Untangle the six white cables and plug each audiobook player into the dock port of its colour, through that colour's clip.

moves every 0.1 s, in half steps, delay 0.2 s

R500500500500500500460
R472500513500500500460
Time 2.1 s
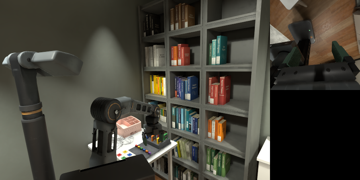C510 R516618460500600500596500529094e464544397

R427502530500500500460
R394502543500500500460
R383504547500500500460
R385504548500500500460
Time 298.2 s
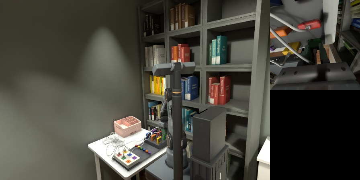C510 R555662575500600499576500565025e558559509

R500428500
R500430500
R499430502
R500434500
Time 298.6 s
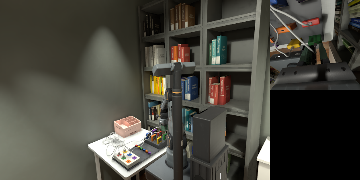C510 R555652575500600499576500565025e558557503

R500458500
hold
hold
hold
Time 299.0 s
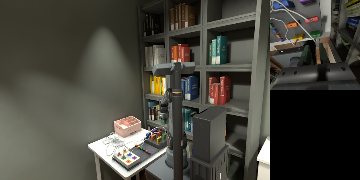C510 R555640575500600500576500565025e559557497

hold
R460502506503522499495
R419504509503548499500
R405504509504576500500
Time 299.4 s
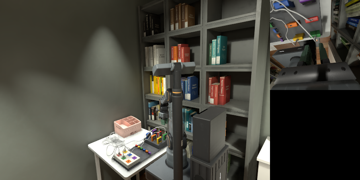C510 R555640575500600499577500564025e559557497

R416504510504596500500
R421504509506604501500
R421504509506604501500
R421502508505604503500
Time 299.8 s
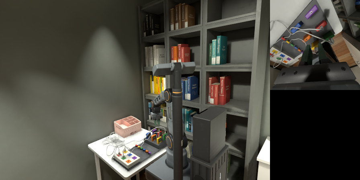C510 R536641577502600502599498512020e557557500

R423502509505606503500
R421504508504606500500
R424506507505606498500
R436520505503606497500
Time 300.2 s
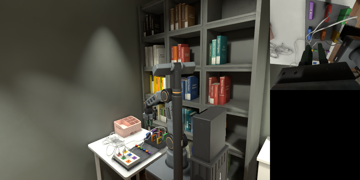C510 R518641578505600504575499433020e551558507

R449536505502606496500
R463556503502606496500
R475568502502606496500
R480574500499606497500
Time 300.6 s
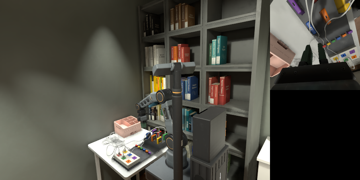C510 R507646579509600501518499402020e546561513

R480576500499600497500
R480574500501574498500
R482568501501544498500
R489544499501520498500
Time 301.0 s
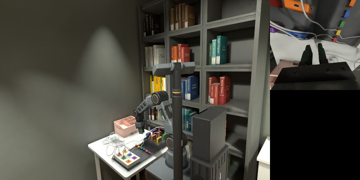C510 R503662579510599493448499414020e539566522

R496520500
R500504500
hold
hold
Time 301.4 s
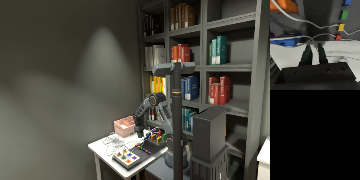C510 R501670579510599492437500422020e534569527

hold
R498526504500508500494
R496552505500514500500
R496556505
R497538501
